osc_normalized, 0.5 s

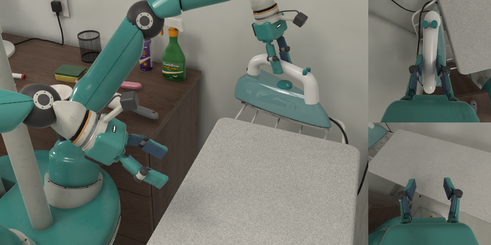R 403 -7 1042, 74 34 -59, 41 -91 -1, 65. L 529 495 1024, 39 -1 -92, -38 -91 -16, 29. Camera 651 -506 1544, -30 75 -59, 93 37 0

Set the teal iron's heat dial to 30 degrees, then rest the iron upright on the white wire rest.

[0.000, 0.000, 0.000, 0.000, 0.000, 0.000, -0.36, 0.002, 0.006, -0.172, -0.014, 0.007, -0.004, 1.00]
